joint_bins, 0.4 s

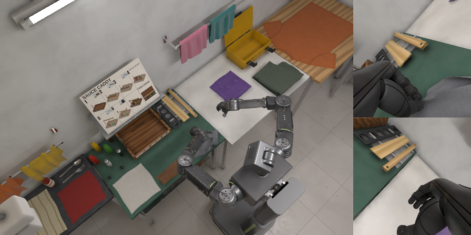R joints 75 57 -84 106 53 -65 56, 555 -236 178, -7 0 -100, 100 1 -7, 40, tips 13 13 104, 17 66 105, 3 66 106, -10 66 102, -23 68 92. L joints 80 12 -112 79 39 -52 84, 588 -24 71, 4 -1 -100, -98 18 -4, 0, tips 13 -25 104, 18 -36 103, 4 -37 104, -11 -38 103, -23 -40 92. Torso joints 778. Base. Camera -64 469 1821, 43 -23 -87, -63 -77 -10

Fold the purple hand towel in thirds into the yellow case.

126 121 128 123 125 127 131 128 128 128 128 128 128 128 128 128 128 128 128 128 128 128 128 137 141 133 134 137 126 120 0 128 128 128 128 128 128 128 128 128 128 128 128 128 128 128 128 128 128 128
